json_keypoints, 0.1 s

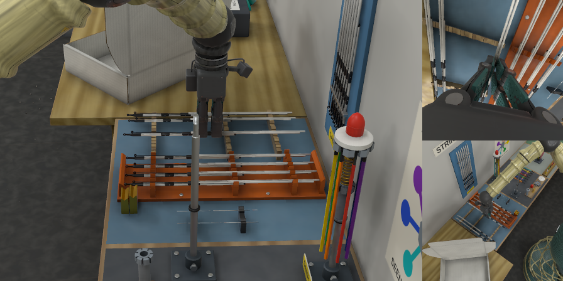R 680 141 75, 0 1 -100, -7 -100 -1, 7. Camera 516 -1053 820, 12 83 -54, 99 -12 3
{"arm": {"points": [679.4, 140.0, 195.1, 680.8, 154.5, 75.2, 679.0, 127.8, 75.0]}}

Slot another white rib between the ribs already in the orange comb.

{"arm": {"points": [679.6, 85.8, 194.9, 680.4, 96.3, 74.9, 679.0, 76.3, 74.8]}}
